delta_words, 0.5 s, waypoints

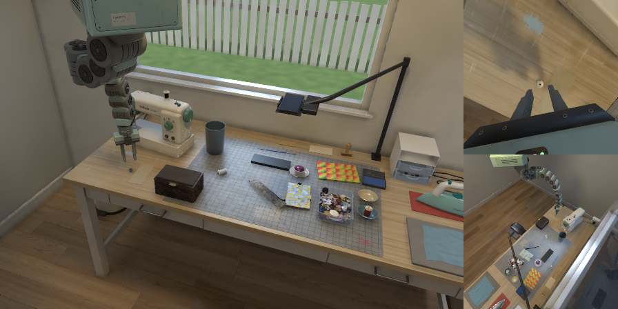R -460 983 1447, 0 100 0, 91 0 42, 38. Base. Camera 1060, 2 55 84, 100 -4 0

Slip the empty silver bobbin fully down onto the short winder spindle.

R left 2 down 69 away 1 B500500500
